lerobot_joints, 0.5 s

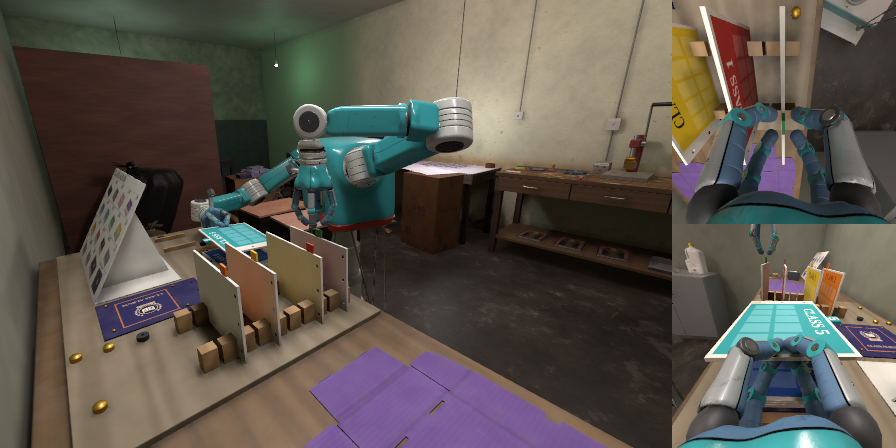R joints 60 12 -48 60 135 -62 44, 457 131 103, -33 94 -6, 73 22 -64, 4, tips 0 -8 122, 8 0 123, 0 9 122, -9 0 123. L joints 83 125 -70 129 -65 90 -91, 260 473 198, 0 0 -100, -41 -91 0, 24, tips 0 19 123, 18 0 123, 0 -18 123, -19 0 123. Torso joints 404. Base. Camera 452 1148 410, -32 -90 -30, -94 34 -1
{"right_j1.pos": 60.2, "right_j2.pos": 11.5, "right_j3.pos": -48.3, "right_j4.pos": 59.6, "right_j5.pos": 135.2, "right_j6.pos": -61.6, "right_j7.pos": 44.2, "right_grip.pos": 3, "right_thumb_x.pos": 0.0, "right_thumb_y.pos": -7.9, "right_thumb_z.pos": 122.0, "right_index_x.pos": 8.2, "right_index_y.pos": 0.0, "right_index_z.pos": 122.6, "right_middle_x.pos": 0.0, "right_middle_y.pos": 9.4, "right_middle_z.pos": 122.3, "right_ring_x.pos": -9.0, "right_ring_y.pos": 0.0, "right_ring_z.pos": 122.7, "left_j1.pos": 82.6, "left_j2.pos": 125.3, "left_j3.pos": -69.6, "left_j4.pos": 128.6, "left_j5.pos": -64.5, "left_j6.pos": 90.2, "left_j7.pos": -91.0, "left_grip.pos": 19, "left_thumb_x.pos": 0.0, "left_thumb_y.pos": 18.9, "left_thumb_z.pos": 122.9, "left_index_x.pos": 18.4, "left_index_y.pos": 0.0, "left_index_z.pos": 123.0, "left_middle_x.pos": 0.0, "left_middle_y.pos": -18.2, "left_middle_z.pos": 122.7, "left_ring_x.pos": -19.1, "left_ring_y.pos": 0.0, "left_ring_z.pos": 122.8, "t1.pos": 404.3, "forward.pos": 0.0, "left.pos": 0.0, "turn_left.pos": 0.0}

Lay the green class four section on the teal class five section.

{"right_j1.pos": 60.8, "right_j2.pos": 12.1, "right_j3.pos": -50.5, "right_j4.pos": 58.6, "right_j5.pos": 137.8, "right_j6.pos": -61.7, "right_j7.pos": 46.5, "right_grip.pos": 0, "right_thumb_x.pos": 0.0, "right_thumb_y.pos": 14.2, "right_thumb_z.pos": 105.9, "right_index_x.pos": -24.8, "right_index_y.pos": 0.0, "right_index_z.pos": 92.7, "right_middle_x.pos": 0.0, "right_middle_y.pos": -21.8, "right_middle_z.pos": 94.1, "right_ring_x.pos": 24.0, "right_ring_y.pos": 0.0, "right_ring_z.pos": 94.6, "left_j1.pos": 82.6, "left_j2.pos": 125.3, "left_j3.pos": -69.6, "left_j4.pos": 128.8, "left_j5.pos": -64.6, "left_j6.pos": 90.1, "left_j7.pos": -90.8, "left_grip.pos": 19, "left_thumb_x.pos": 0.0, "left_thumb_y.pos": 18.9, "left_thumb_z.pos": 123.0, "left_index_x.pos": 19.2, "left_index_y.pos": 0.0, "left_index_z.pos": 122.7, "left_middle_x.pos": 0.0, "left_middle_y.pos": -18.3, "left_middle_z.pos": 122.6, "left_ring_x.pos": -19.2, "left_ring_y.pos": 0.0, "left_ring_z.pos": 122.7, "t1.pos": 404.9, "forward.pos": 0.0, "left.pos": 0.0, "turn_left.pos": 0.0}
